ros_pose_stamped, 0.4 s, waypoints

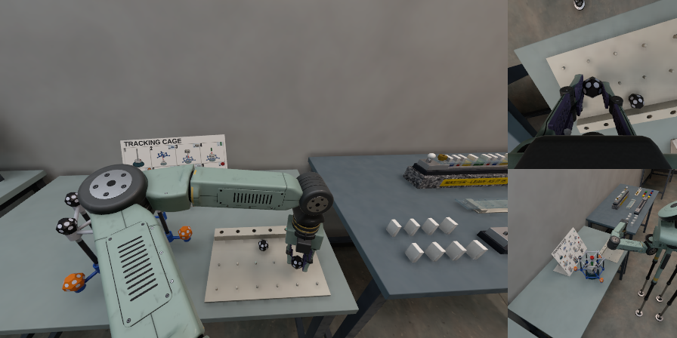R 504 -216 75, 0 -1 -100, 46 89 -1, 30. Base. Camera 242 -22 581, 81 -21 -55, -25 -97 0
pose: {position: {x: 0.5043, y: -0.2165, z: 0.0746}, orientation: {x: -0.235, y: -0.972, z: 0.003, w: 0.000}}
gripper: {position: 0.0300}
base: {forward: 0.0000, left: 0.0000, turn_left: 0.000}

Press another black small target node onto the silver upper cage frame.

pose: {position: {x: 0.5799, y: -0.1078, z: 0.1360}, orientation: {x: -0.268, y: -0.963, z: -0.001, w: 0.000}}
gripper: {position: 0.0000}
